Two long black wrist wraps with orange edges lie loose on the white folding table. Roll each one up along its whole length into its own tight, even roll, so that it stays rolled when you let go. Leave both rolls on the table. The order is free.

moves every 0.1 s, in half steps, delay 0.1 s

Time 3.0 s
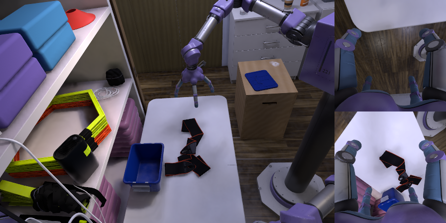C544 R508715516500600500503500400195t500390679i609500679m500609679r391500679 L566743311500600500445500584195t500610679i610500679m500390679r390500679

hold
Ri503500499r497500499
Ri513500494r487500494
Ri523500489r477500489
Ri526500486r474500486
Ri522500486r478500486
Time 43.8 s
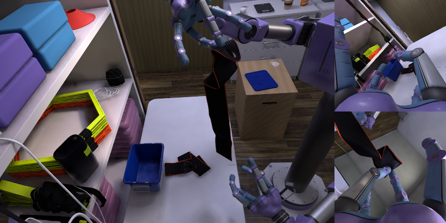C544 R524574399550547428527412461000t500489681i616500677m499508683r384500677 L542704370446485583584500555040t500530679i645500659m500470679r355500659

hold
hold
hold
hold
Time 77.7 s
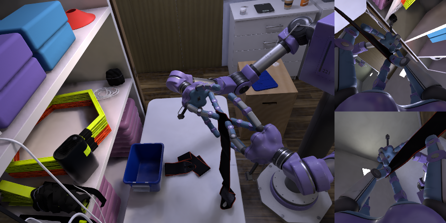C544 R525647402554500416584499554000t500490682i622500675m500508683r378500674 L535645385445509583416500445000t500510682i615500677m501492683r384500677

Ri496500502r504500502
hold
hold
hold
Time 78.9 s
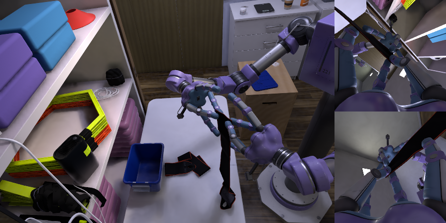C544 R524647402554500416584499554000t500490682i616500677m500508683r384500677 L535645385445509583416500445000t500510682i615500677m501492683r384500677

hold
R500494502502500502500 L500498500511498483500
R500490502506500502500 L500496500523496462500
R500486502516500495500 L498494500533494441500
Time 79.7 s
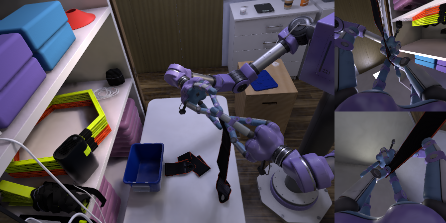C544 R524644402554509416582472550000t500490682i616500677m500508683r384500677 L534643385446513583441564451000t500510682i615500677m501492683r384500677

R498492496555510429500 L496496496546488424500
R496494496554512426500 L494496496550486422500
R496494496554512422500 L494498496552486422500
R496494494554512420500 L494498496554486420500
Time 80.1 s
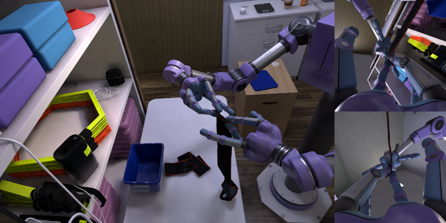C544 R523642402554514417555419522000t500490682i616500677m500508683r384500677 L533642385446514583492597478000t500510682i615500677m501492683r384500677

R494498494552514420500 L494500494554486420500
R492498495552514420500 L494502494554486420500
R492500497554514418500 L494504496554488420500
R494502494554512418500 L496506496554488420500
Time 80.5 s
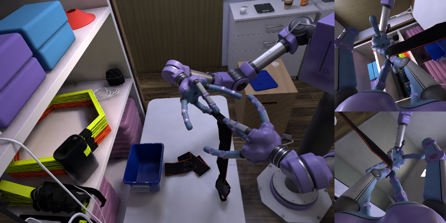C544 R522642401554513417499401483000t500490682i616500677m500507683r384500677 L532642384446514583549585518000t500510682i615500677m500492683r384500677

R494504496554512420500 L496506496554486420500
R494504496554514420500 L498506496554486420500
R494506498554514420500 L498508498554486420500
R496508498552514420500 L500508498554486420500
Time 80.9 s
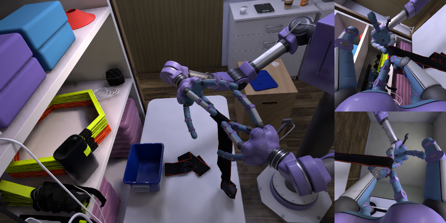C544 R520643400554514417443433452000t500490682i616500677m501507683r384500677 L531644383446514583582530548000t500510682i615500677m500492683r384500677

R496508498552514418500 L500508500554486420500
R498508500554514418500 L502508500554486420500
R498508502554514420500 L504508500558488421500
R500510502554514420500 L504510502562490425500
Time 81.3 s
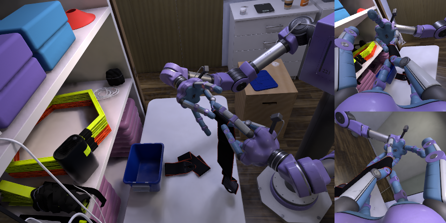C544 R520644400554514417416499445000t500490682i616500677m501507683r384500677 L531646383445513583574460555000t500510682i615500677m500492683r384500677

R500508502552514418500 L504510504569494428500
R502508504552512418500 L504510504577496434500
R504506504552512420500 L504512504579500436500
R504506504554514420500 L506510506577506434500
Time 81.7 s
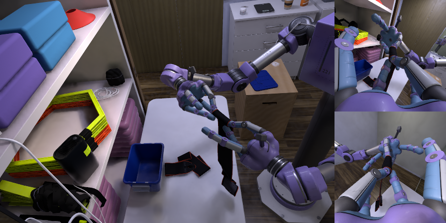C544 R520646400554513417432565466000t500490682i616500677m501507683r384500677 L532647384445498584536409521000t500510682i615500677m499492683r384500677

R504504506550512424500 L505506508569510436500
R504504506539510439500 L504502506552510448500
R504502502527506458500 L504500502533506463500
R502500500515504481500 L502500500515504483500
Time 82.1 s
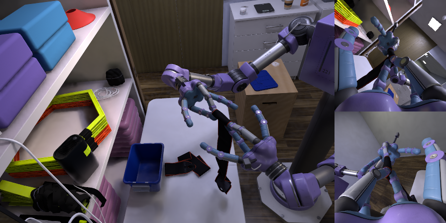C544 R521647401554513417472596497000t500490682i616500677m501507683r384500677 L533648385446483583494403477000t500510682i615500677m499492683r384500677

R500500500504500496500
R500500500500500500500 L500500500500500500500
R500500500
hold
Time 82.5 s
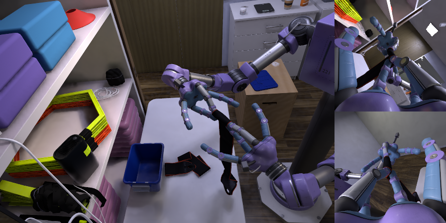C544 R521647401554514417477597501000t500490682i616500677m501507683r384500677 L533648385446483583489404473000t500510682i615500677m499492683r384500677

hold
hold
hold
hold
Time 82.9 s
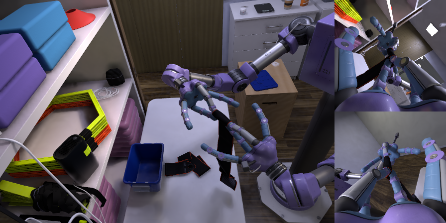C544 R521647401554514417477597501000t500490682i616500677m501507683r384500677 L533648385446483583490404473000t500510682i615500677m499492683r384500677

hold
hold
hold
hold
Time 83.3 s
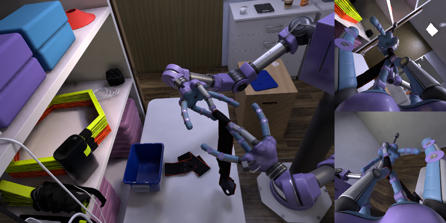C544 R521647401554514417477597501000t500490682i616500677m501507683r384500677 L533648385446483583490404473000t500510682i615500677m499492683r384500677

hold
hold
hold
hold
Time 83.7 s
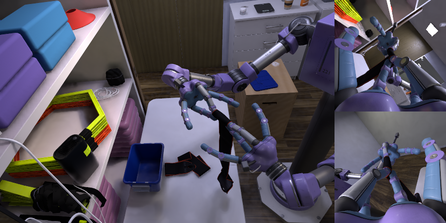C544 R521647401554514417477597501000t500490682i616500677m501507683r384500677 L533648385446483583490404473000t500510682i615500677m499492683r384500677

hold
hold
hold
hold
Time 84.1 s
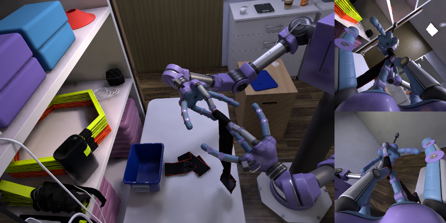C544 R521647401554514417477597501000t500490682i616500677m501507683r384500677 L533648385446483583490404473000t500510682i615500677m499492683r384500677

hold
hold
hold
hold
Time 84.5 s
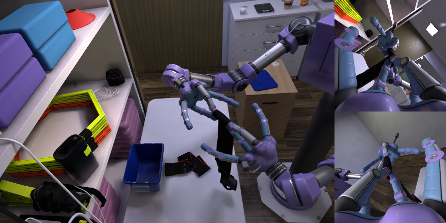C544 R521647401554514417477597501000t500490682i616500677m501507683r384500677 L533648385446483583490404473000t500510682i615500677m499492683r384500677

hold
hold
hold
hold
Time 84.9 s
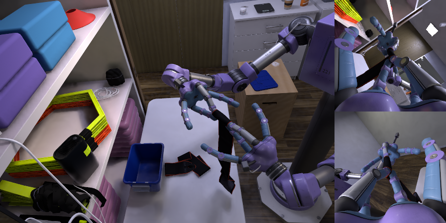C544 R521647401554514417477597501000t500490682i616500677m501507683r384500677 L533648385446483583490404473000t500510682i615500677m499492683r384500677

hold
hold
hold
hold
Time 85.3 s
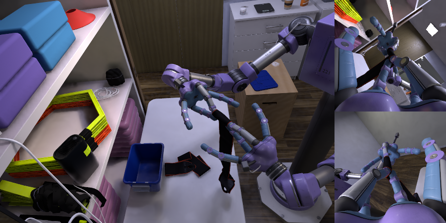C544 R521647401554514417477597501000t500490682i616500677m501507683r384500677 L533648385446483583490404473000t500510682i615500677m499492683r384500677

hold
hold
hold
hold
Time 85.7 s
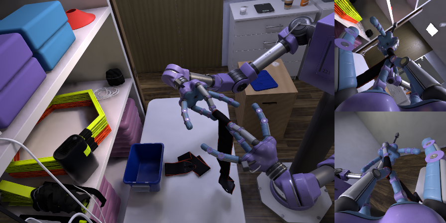C544 R521647401554514417477597501000t500490682i616500677m501507683r384500677 L533648385446483583490404473000t500510682i615500677m499492683r384500677

hold
hold
hold
hold
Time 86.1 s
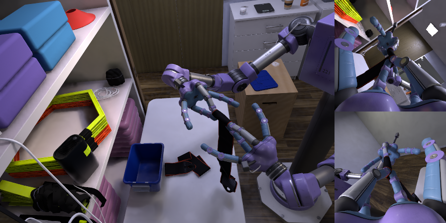C544 R521647401554514417477597501000t500490682i616500677m501507683r384500677 L533648385446483583490404473000t500510682i615500677m499492683r384500677

hold
Rt500512493i503500498m499484492r497500498
Rt500504495i514500492m499494496r486500492
Rt500496497i522500487m499505497r480500489
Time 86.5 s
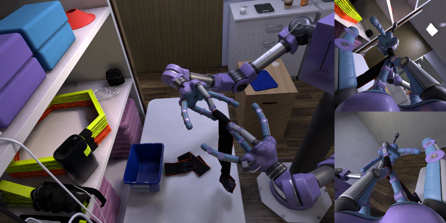C544 R521647401554514417477597501000t500490682i617500676m501507682r383500677 L533648385446483583490404473000t500510682i615500677m499492683r384500677

Rt500492499i521500486m499510497r478500486
Rt500495498i516500489m499513496r483500488
Ri511500491m499513498r493500494
Rt500500499m500506500r495500496 L500500500500500498500
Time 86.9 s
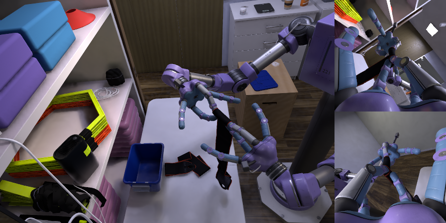C544 R521647401554514417477597501012t500483679i642500661m500514678r360500663 L533648385446483583490404473000t500510682i615500677m499492683r384500677

Rm500501501r495500496
Rm500498501
Rr496500496
hold
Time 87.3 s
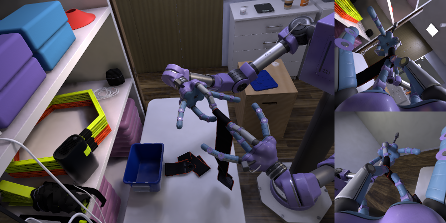C544 R521647401554514417477597501015t500483679i646500657m500518679r357500660 L533648385446483583489404473000t500510682i615500677m499492683r384500677

Rr496500497
Rr497500497
Rr496500497
hold
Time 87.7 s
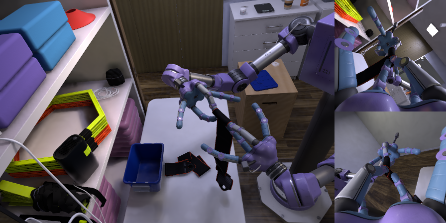C544 R521647401554514417477597501014t500483679i646500657m500517679r355500659 L533648385446483583489404473000t500510682i615500677m499492683r384500677

hold
hold
hold
R496506504
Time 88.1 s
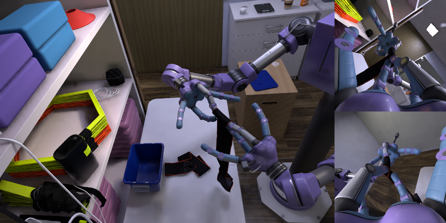C544 R521647401554514417477597501014t500483679i646500657m500517679r355500658 L533648385446483583489404473000t500510682i615500677m499492683r384500677

R493510509
R487512517
R484508521
R480506526491498511500
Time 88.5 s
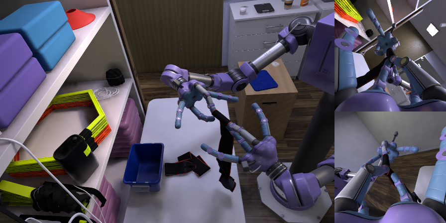C544 R519649404554514417477597501014t500483679i646500657m500517679r355500658 L533648385446483583489404473000t500510682i615500677m499492683r384500677

R480506524482496525500
R487504513477494538500
R494500504471492544500
R498498500463490559500
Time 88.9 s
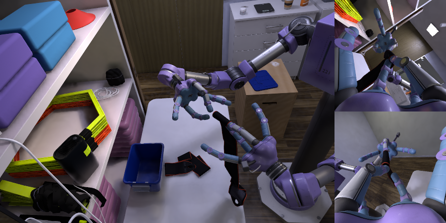C544 R516650407554514417457589487014t500483679i646500657m500517679r355500658 L533648385446483583489404473000t500510682i615500677m499492683r384500677

R500498498454488572500
R500498498450488578500
R498498498448488578500
R498498498448488578500
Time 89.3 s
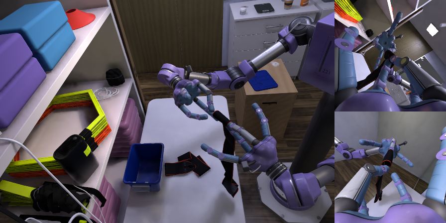C544 R516649407554514417423547458014t500483679i646500657m500517679r355500658 L533648385446483583489404473000t500510682i615500677m499492683r384500677

R498496498448486578500
R498496498450486578500
R498498498450488578500
R498498498448488580500
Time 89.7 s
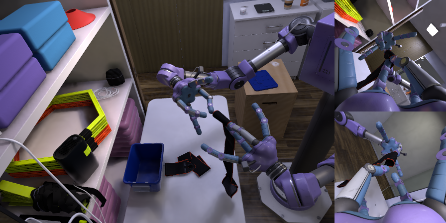C544 R515649407554513417419480444014t500483679i646500657m500517679r355500658 L533648385446483583489404473000t500510682i615500677m499492683r384500677

R500498500448486580500
R498498500448486578500
R498498498448488578500
R498498498448488578500
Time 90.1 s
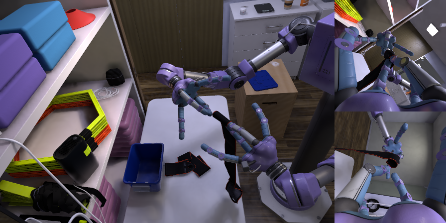C544 R515648407554513417455421458014t500483679i646500657m500517679r355500658 L533648385446483583489404473000t500510682i615500677m499492683r384500677

R500498498450488578500
R500498498450488578500
R498498498448488580500
R498498500448488580500
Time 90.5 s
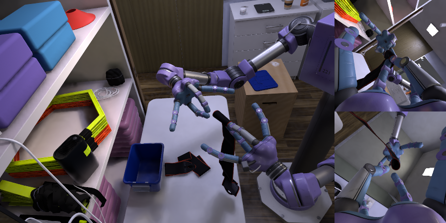C544 R515648406554513417512401492014t500483679i646500657m500517679r355500658 L533648385446483583489404473000t500510682i615500677m499492683r384500677

R498498500448488578500
R498498498450486578500
R498498498450486578500
R500496498448488578500
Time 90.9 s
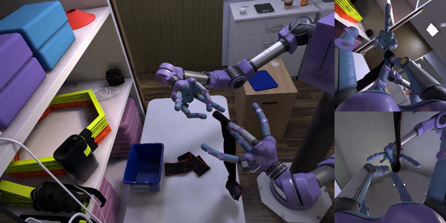C544 R514647406554514417563428529014t500483679i646500657m500517679r355500658 L533648385446483583489404473000t500510682i615500677m499492683r384500677

R500496500448488578500
R498498500450488576500
R498498498457490566500
R498498498468492551500
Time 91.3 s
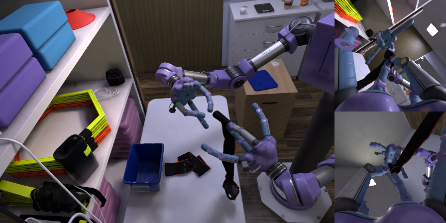C544 R514647406554513417584487553014t500483679i646500657m500517679r355500658 L533648385446483583489404473000t500510682i615500677m499492683r384500677

R500500500482496527500
R500500500
hold
hold
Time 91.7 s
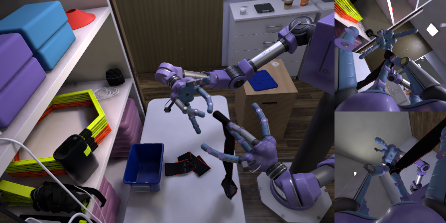C544 R514647406554513417583508555014t500483679i646500657m500517679r355500658 L533648385446483583489404473000t500510682i615500677m499492683r384500677

R500500500500500500500
hold
hold
hold
